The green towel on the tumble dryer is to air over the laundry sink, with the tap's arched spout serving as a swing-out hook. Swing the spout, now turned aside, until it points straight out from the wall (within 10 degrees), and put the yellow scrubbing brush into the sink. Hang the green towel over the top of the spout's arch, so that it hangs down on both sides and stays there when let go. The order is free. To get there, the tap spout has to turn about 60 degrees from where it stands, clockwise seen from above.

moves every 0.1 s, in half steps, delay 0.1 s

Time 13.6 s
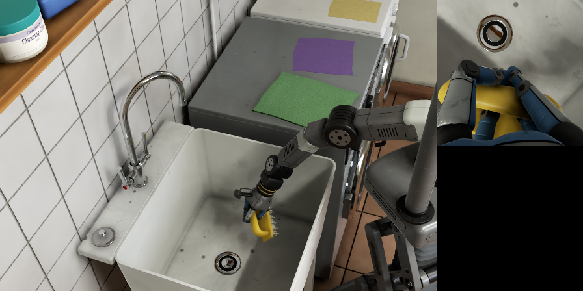C545 R498865522455588485536534587002t500491614i504500627m500507628r498500623e564762515

R502548500t500502498i452500454m500450454r537500462e502554498
R500546500t500507495i450500447m500447447r539500457e502552498
R502542500t500507495i449500444m500446444r540500454e500546500
R502538500t500505497e498542500
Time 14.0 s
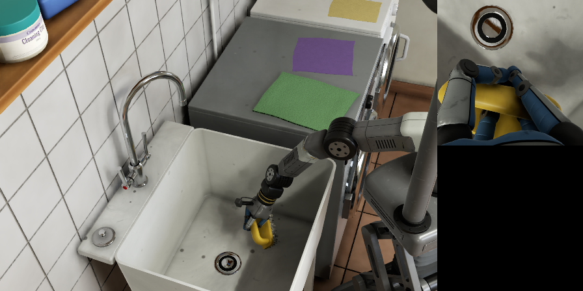C545 R498875522455588485536534587002t500491614i504500627m500507628r498500623e565772515

R502538498t500502499i450500447m500447447r539500457e498540500
R502532498t500496502i455500460m500453459r534500467e496534499
R502520498t500494503i458500464m500455464r532500471e494518501
Rt500496502i457500463m500454463r533500470
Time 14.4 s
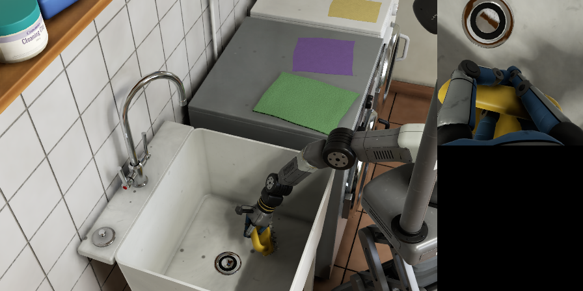C545 R498884522455588485536534587001t500492613i504500627m500507628r498500623e564780515

Rt500502499i453500456m500451456r536500464
Rt500507495i450500447m500447447r539500457
Rt500509494i448500442m500446442r540500453
Rt500506496
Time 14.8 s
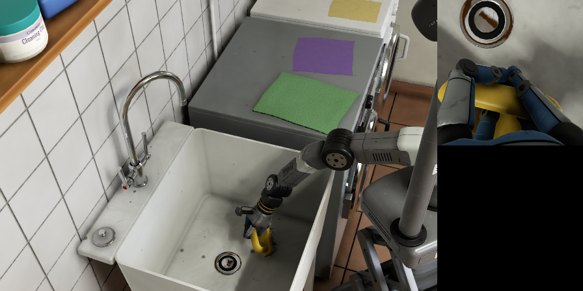C545 R498885522455588485536534587001t500492613i504500627m500507628r498500623e564781515

Rt500502499i449500445m500447445r539500455
R504496501t500499501i452500453m500450453r536500462
R508494501t500490505i468500474m500466474r519500481
R510494501t500475509i493500491m500491490r491500497
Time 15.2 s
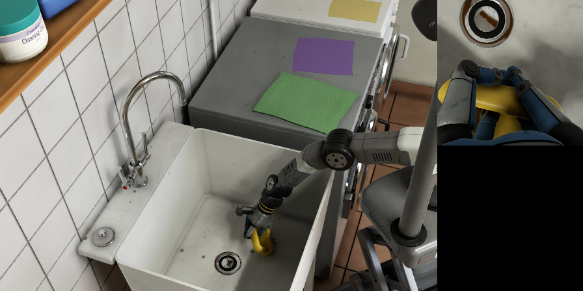C545 R498885522455588485536534587002t500491614i504500627m500507628r498500623e564780516

R512494502t500468509i521500497m500519496r463500500
R512494502i541500496m500538494r462500501
R512494502t500486502i536500499m500542492r467500502
R512494502i527500500m500528497r481500500
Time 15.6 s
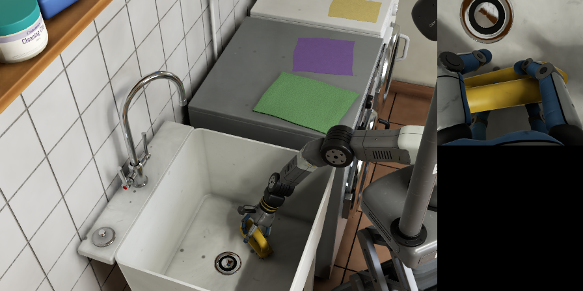C545 R500884523455588485536534587060t500460623i530500624m500533623r464500623e563778517

R512494502i511500499m500510499r492500499
R510490501i505500500m500500502r498500500
R508482501m500497502r501500500
R510470503
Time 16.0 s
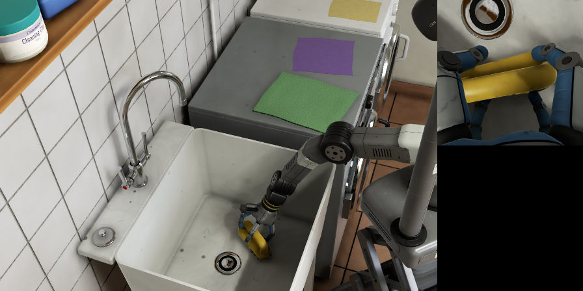C545 R502883523455588485537534587072t500458623i541500623m500544622r457500623e563776517

R510446503
R508420501
R506402499502500502500
R505392497
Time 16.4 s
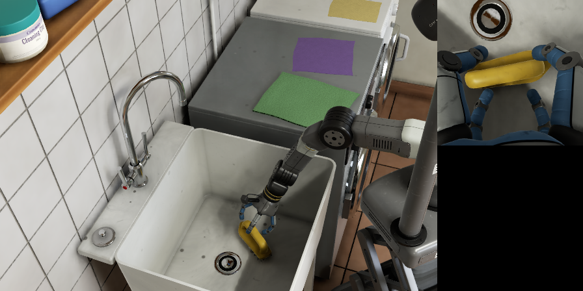C545 R503870524455588485536533587070t500458623i542500623m500542623r458500623e562763519

R499390496503500505500
R493390495505502507500
R493390493505502509500
R493390493505500511500
